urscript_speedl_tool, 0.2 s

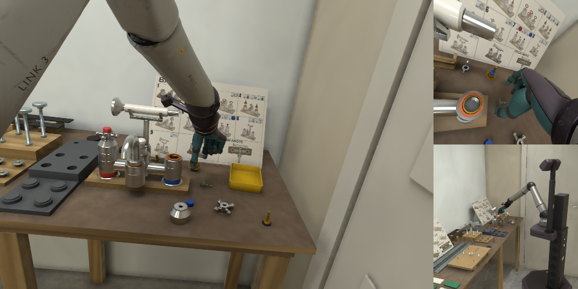R -9 322 688, -10 99 7, 38 -3 92, 41, tips 15 8 125, 15 85 126, 6 44 74, -10 40 66, -21 39 59. Base. Camera 407, 4 36 93, 99 -12 0

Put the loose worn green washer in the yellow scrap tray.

speedl(in_tool([-0.073, -0.013, 0.078, 0.14, -0.06, -1.03]), a=5)
rq_move(145)
set_thumb([0.000, 0.000, 0.000])
set_index([0.000, 0.000, 0.000])
set_middle([0.000, 0.000, 0.000])
set_ring([0.000, 0.000, 0.000])
set_little([0.000, 0.000, 0.000])
set_base([0.000, 0.000, 0.00])
